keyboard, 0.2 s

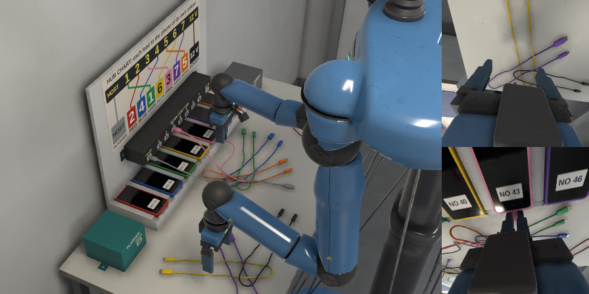R 13 1272 1490, 0 100 0, 44 0 90, 11. L -1 1220 951, 0 100 0, 44 0 90, 94. Base. Camera 2106, 1 66 75, 100 -1 0

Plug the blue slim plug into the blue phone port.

R> d1 x11
